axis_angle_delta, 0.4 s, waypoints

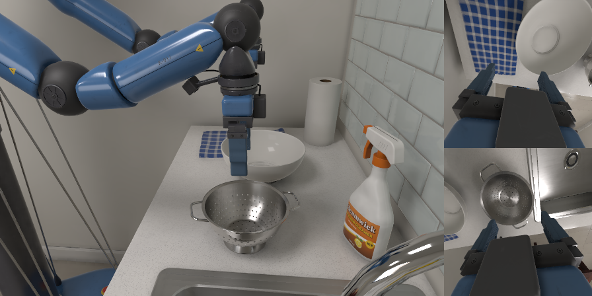R 681 -216 235, 4 -1 -100, -3 -100 1, 94. L 683 216 243, 0 0 -100, 0 -100 0, 94. Camera 705 -733 504, -10 89 -44, 99 11 -2

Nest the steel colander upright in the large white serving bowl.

right position: -1.3 0.1 -0.2; rotation: -0.22 -0.67 -0.71 14.0; gripper: 7.6
left position: 0.0 0.0 0.0
